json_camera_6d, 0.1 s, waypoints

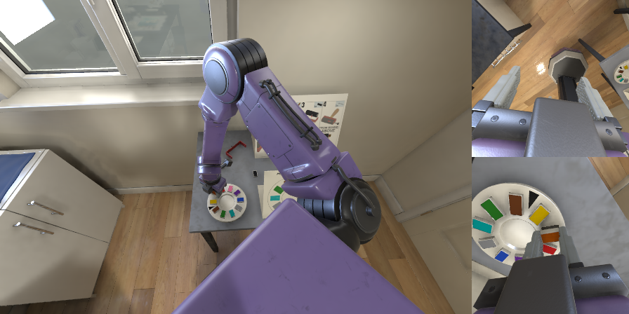R -87 150 747, 0 59 81, -85 -42 31, 29. L -510 151 260, 0 59 81, 74 -54 39, 94. Base. Head -42 54. Camera 736, 0 -59 -81
{"right": {"position": [-0.087, 0.150, 0.747], "rotation": [-0.525, 0.688, -0.501, -0.851, -0.423, 0.311], "gripper": 0.029}, "left": {"position": [-0.510, 0.151, 0.260], "rotation": [-0.668, -0.602, 0.437, 0.744, -0.540, 0.393], "gripper": 0.094}, "base": [0.000, 0.000, 0.000], "head": [-0.731, 0.942]}

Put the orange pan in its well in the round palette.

{"right": {"position": [-0.087, 0.155, 0.753], "rotation": [-0.525, 0.688, -0.501, -0.851, -0.423, 0.311], "gripper": 0.025}, "left": {"position": [-0.510, 0.152, 0.261], "rotation": [-0.667, -0.602, 0.438, 0.745, -0.540, 0.393], "gripper": 0.094}, "base": [0.000, 0.000, 0.001], "head": [-0.730, 0.942]}
